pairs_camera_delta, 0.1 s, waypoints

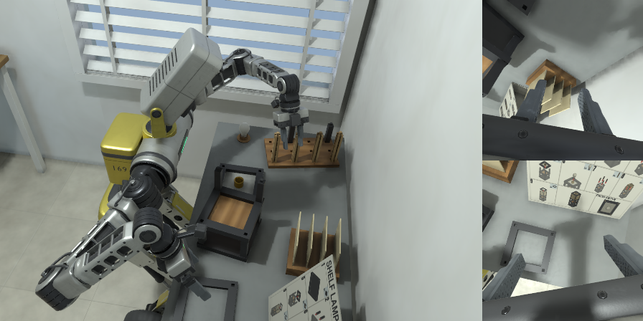R -102 279 1007, 46 68 58, 32 48 -82, 110. L 180 -57 1452, 12 93 34, 95 -21 25, 46. Base. Camera 1245, 5 -71 -70

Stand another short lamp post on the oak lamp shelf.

R: position x=+0 y=+0 z=+0 | L: position x=+48 y=-40 z=+51 rotation rx=+0.2 ry=-11.7 rz=-12.2 | base forward=+0 left=+0 turn_left=+0.0
